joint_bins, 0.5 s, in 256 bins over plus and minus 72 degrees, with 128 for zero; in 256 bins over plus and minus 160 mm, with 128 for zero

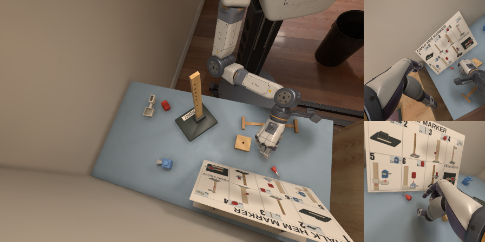R joints 14 12 -32 104 -30 -84 90, 575 -166 817, 44 8 -90, 58 -79 21, 20, tips 15 22 125, 16 71 126, 6 44 74, -10 40 66, -22 39 60. L joints 93 25 -70 102 70 -85 46, 550 1 1141, 0 0 -100, -88 48 0, 96, tips 15 12 123, 21 -106 124, 4 -106 125, -13 -107 122, -28 -104 102. Torso joints 698. Base. Camera 677 -435 1576, -36 -8 -93, 12 98 -13

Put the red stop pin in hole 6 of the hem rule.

139 127 123 117 138 112 170 54 128 128 128 128 128 128 128 128 128 128 128 128 128 128 128 128 128 128 128 128 128 128 255 128 128 128 128 128 128 128 128 128 128 128 128 128 128 128 128 128 128 128
